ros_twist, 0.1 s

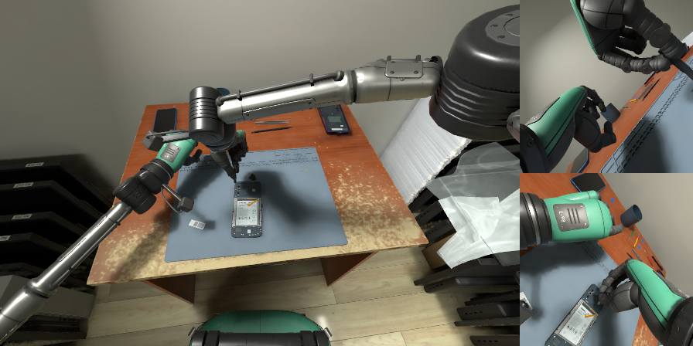R 467 69 844, -19 -21 -96, 96 15 -22, 0, tips 14 35 124, 21 50 123, 4 52 123, -9 33 67, -19 34 62. L 574 161 824, 74 -24 -63, -53 37 -76, 11, tips 17 -29 106, 18 -65 108, 7 -44 74, -10 -40 66, -21 -39 60. Base. Head 0 44. Camera 148 0 1259, 60 0 -80, 0 -100 0

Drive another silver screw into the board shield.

right_twist: {linear: {x: 0.003, y: -0.012, z: 0.002}, angular: {x: -0.07, y: 0.05, z: -0.59}}
right_gripper: {position: 0.000}
right_thumb: {thumb_x: 0.000, thumb_y: 0.000, thumb_z: 0.000}
right_index: {index_x: 0.000, index_y: 0.000, index_z: 0.000}
right_middle: {middle_x: 0.000, middle_y: 0.000, middle_z: 0.000}
right_ring: {ring_x: 0.000, ring_y: 0.000, ring_z: 0.000}
right_little: {little_x: 0.000, little_y: 0.000, little_z: 0.000}
left_twist: {linear: {x: 0.000, y: 0.000, z: 0.000}, angular: {x: 0.00, y: 0.00, z: 0.00}}
left_gripper: {position: 0.011}
left_thumb: {thumb_x: 0.000, thumb_y: 0.000, thumb_z: 0.000}
left_index: {index_x: 0.000, index_y: 0.000, index_z: 0.000}
left_middle: {middle_x: 0.000, middle_y: 0.000, middle_z: 0.000}
left_ring: {ring_x: 0.000, ring_y: 0.000, ring_z: 0.000}
left_little: {little_x: 0.000, little_y: 0.000, little_z: 0.000}
cmd_vel: {linear: {x: 0.000, y: 0.000}, angular: {z: 0.00}}
head: {pan: 0.00, tilt: 0.00}
